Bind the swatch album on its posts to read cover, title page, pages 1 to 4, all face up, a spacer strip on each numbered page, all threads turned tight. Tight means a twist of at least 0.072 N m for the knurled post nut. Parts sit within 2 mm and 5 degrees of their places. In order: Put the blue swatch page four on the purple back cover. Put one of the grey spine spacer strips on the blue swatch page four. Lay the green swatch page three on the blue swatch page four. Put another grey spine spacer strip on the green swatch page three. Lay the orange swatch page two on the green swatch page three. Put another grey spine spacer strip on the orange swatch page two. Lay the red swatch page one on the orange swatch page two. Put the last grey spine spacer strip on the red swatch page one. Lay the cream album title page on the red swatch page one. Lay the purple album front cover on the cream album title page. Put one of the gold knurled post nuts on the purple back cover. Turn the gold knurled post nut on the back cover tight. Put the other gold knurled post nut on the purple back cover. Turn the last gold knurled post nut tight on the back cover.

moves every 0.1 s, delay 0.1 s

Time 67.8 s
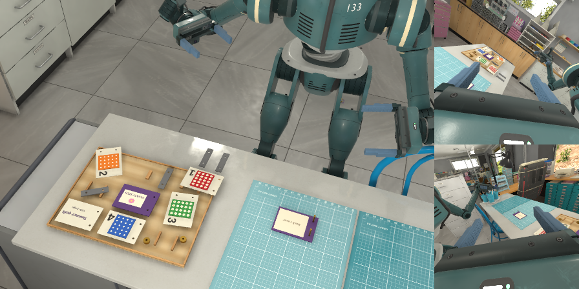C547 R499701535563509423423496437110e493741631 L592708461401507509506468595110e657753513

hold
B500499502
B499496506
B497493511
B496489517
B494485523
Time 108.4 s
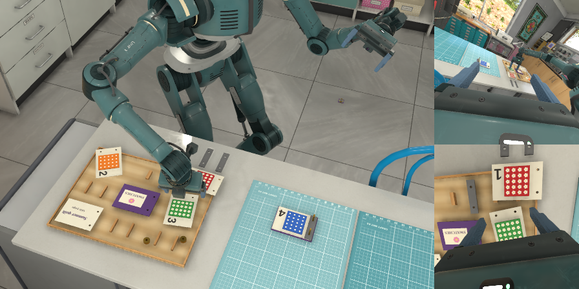C547 R479770457505594532599500486094e424694489 L604708536440507421423468556110e595753619

R499504501500500500492
R498508502
R498512502
R498513501
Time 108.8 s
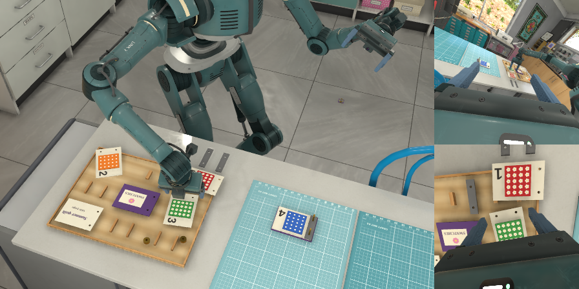C547 R478772458505594532599500486086e424695489 L604708536440507421423468556110e595753619

R499510500
R500505500
R500502500
hold
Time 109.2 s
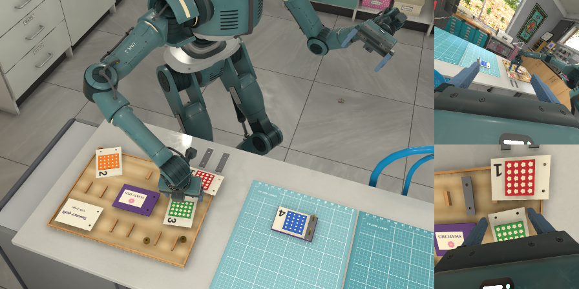C547 R478776458505594532599500486086e425696488 L604708536440507421423468556110e595753619

R500500500500500500486
hold
hold
hold
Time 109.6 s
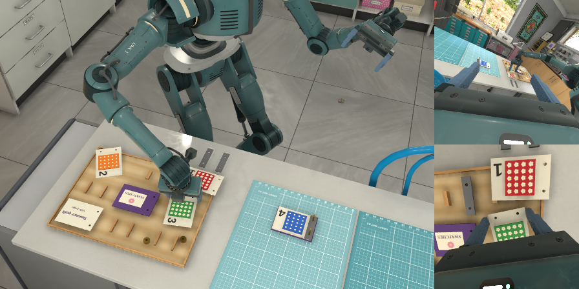C547 R478776458505594532599500486080e425696488 L604708536440507421423468556110e595753619

hold
R500500500500500500493
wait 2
R500493500
R502486499500501500500
R509478497500505500500
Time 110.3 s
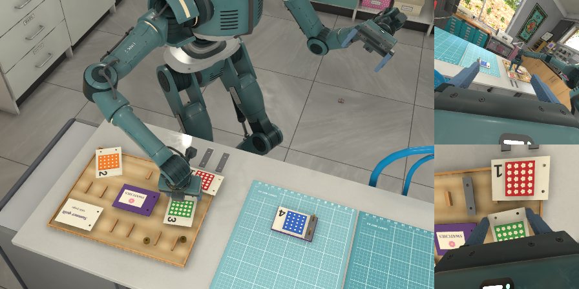C547 R478774458505594532599500486079e424696489 L604708536440507421423468556110e595753619

R517475496500510500500e503491497
R525482493500515500500
R530493492500518500500
R533499491500519500500
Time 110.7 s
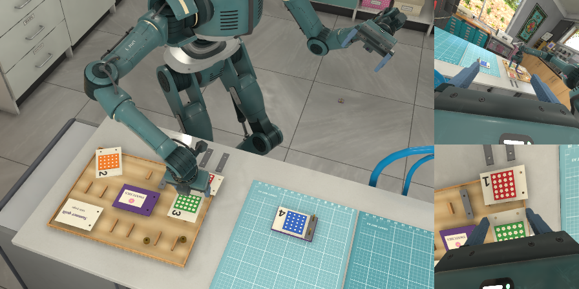C547 R486766456510594531595500469079e426693488 L604708536440507421423468556110e595753618

R532500491500519500500
R532500491500519500500
R532500491500519500500
R533500491500520500500
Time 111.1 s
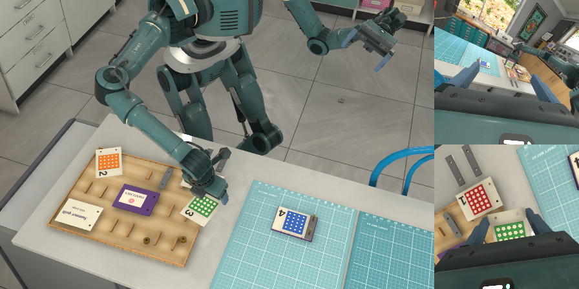C547 R500766452518594528583500444079e433694484 L604708536440507421423468556110e596753618

R532500491499519500500
R532499491499519500500
R532499491500519500500
R532499491500520500500
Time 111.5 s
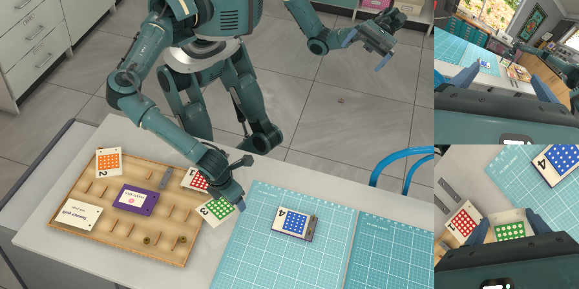C547 R515766448526594521561501420079e443695481 L604708536440507421423468556110e596753618

R532500491500519500500
R532500491499519500500
R532500491499519501500
R532499491500520501500
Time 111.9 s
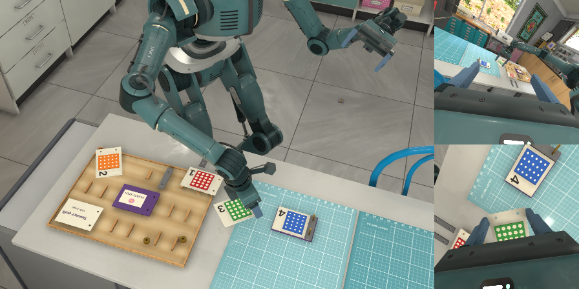C547 R528766445530594513539501408079e449695479 L604708536440507421423468556110e596753618

R532499491500519500500
R533500491500519500500
R533500491499520500500
R532501492499520500500e527497500
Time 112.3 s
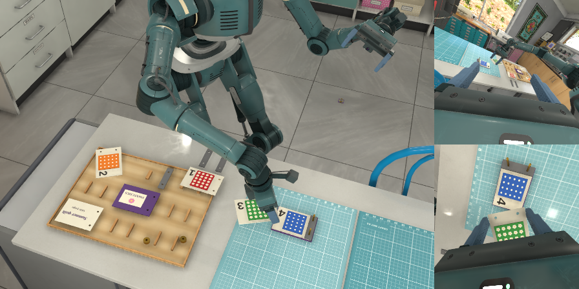C547 R542765441532595505511501401079e460696478 L604708536440507421423468556110e596753618

R531501491500519500500e531498501
R531502491500519500500e534499502
R531503492500519500500
R527503493499516500500
